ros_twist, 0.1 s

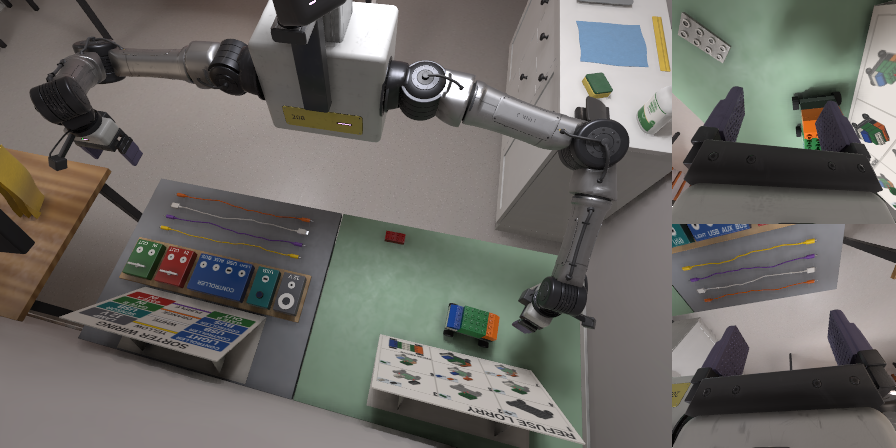R 315 -449 435, 0 0 -100, 0 -100 0, 94. L 395 613 117, 0 0 -100, 92 -40 0, 84. Camera 689 230 1110, -40 -16 -90, -23 97 -7

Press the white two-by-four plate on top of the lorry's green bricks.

right_twist: {linear: {x: 0.000, y: 0.000, z: 0.000}, angular: {x: 0.00, y: 0.00, z: 0.00}}
right_gripper: {position: 0.094}
left_twist: {linear: {x: -0.178, y: 0.144, z: -0.066}, angular: {x: -0.02, y: -0.01, z: -0.87}}
left_gripper: {position: 0.084}
